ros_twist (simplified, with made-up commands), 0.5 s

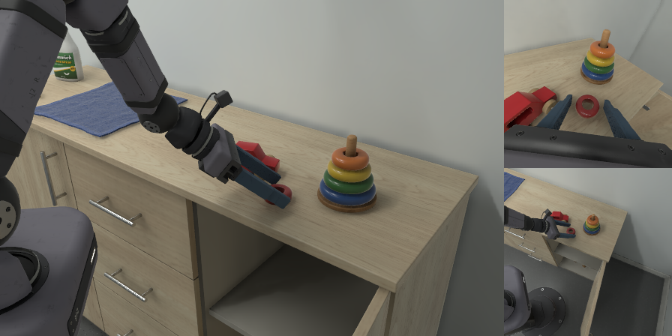R 465 305 824, 77 3 -64, 4 -100 0, 77. Camera 331 -489 1306, 9 87 -48, 99 -11 -1

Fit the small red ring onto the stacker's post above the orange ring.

twist: {linear: {x: 0.001, y: 0.001, z: -0.009}, angular: {x: 0.00, y: 0.00, z: 0.00}}
gripper: {position: 0.077}
